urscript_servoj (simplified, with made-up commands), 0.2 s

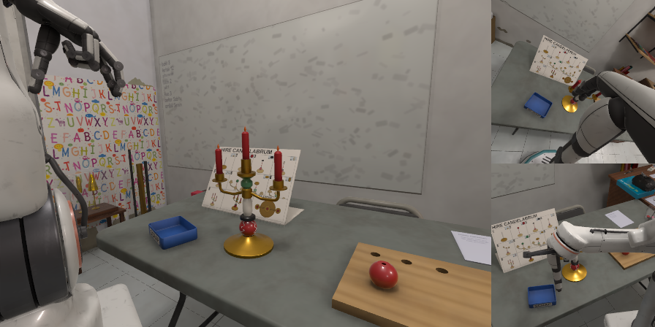R joints -95 -5 85 -82 126 43, 160 428 474, 0 0 -100, 100 0 0, 136, tips 21 -16 175, 34 148 177, 9 149 178, -14 57 94, -30 56 85. Torso joints 419. Base. Camera 127 -311 378, 57 81 -16, 82 -58 -3
servoj([-1.6526, -0.0842, 1.4772, -1.4326, 2.1986, 0.7517])
rq_move(0)
set_thumb([0.021, -0.016, 0.175])
set_index([0.034, 0.148, 0.177])
set_middle([0.009, 0.149, 0.178])
set_ring([-0.014, 0.057, 0.094])
set_little([-0.030, 0.056, 0.085])
set_torso([0.419])
set_base([0.000, 0.000, 0.0000])

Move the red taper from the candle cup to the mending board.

servoj([-1.6275, -0.0989, 1.4837, -1.4142, 2.1692, 0.7302])
set_thumb([0.021, -0.013, 0.176])
set_index([0.034, 0.142, 0.178])
set_middle([0.009, 0.146, 0.178])
set_little([-0.030, 0.056, 0.086])
set_base([0.000, 0.000, 0.0002])
